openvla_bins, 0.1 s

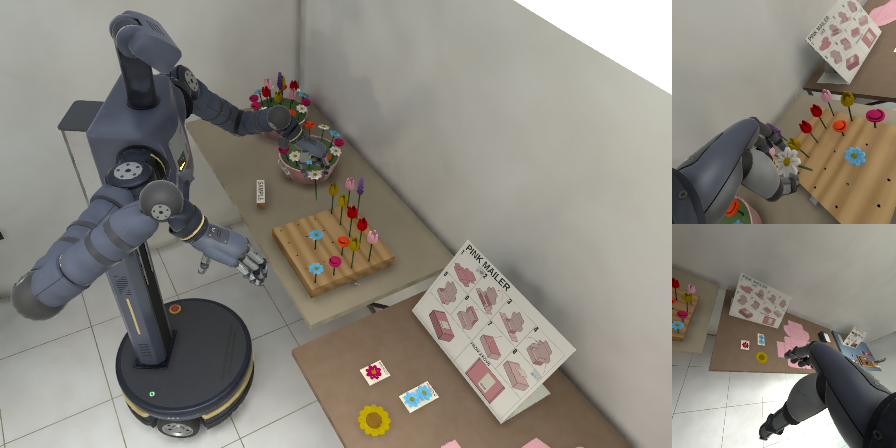R -210 94 1059, -7 71 70, 100 5 5, 96, tips 15 -12 123, 21 106 124, 4 106 125, -13 107 122, -28 104 102. L -67 -162 1696, 0 76 65, -100 0 -1, 27, tips 15 -18 124, 15 -74 125, 6 -45 63, -10 -43 56, -22 -42 51. Base. Camera 1321, 7 -71 -70

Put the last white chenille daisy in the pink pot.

128 128 128 128 128 128 255 128 128 128 128 128 128 128 128 128 128 128 128 128 128 128 127 114 140 126 131 129 29 128 128 128 128 128 128 128 128 128 128 128 128 128 128 128 128 128 128
